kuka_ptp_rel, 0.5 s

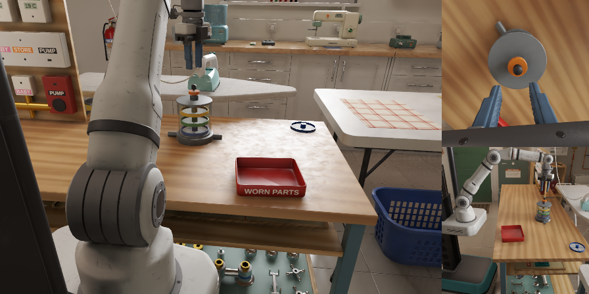R joints -13 32 65 0 82 120, 663 136 257, 0 0 -100, 95 -31 0, 34. Torso joints 405. Base. Camera -239 -246 431, 86 28 -43, 31 -95 2

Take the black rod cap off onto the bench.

PTP_REL {A1 -0.23, A2 2.14, A3 4.79, A4 -0.01, A5 -6.92, A6 0.23}
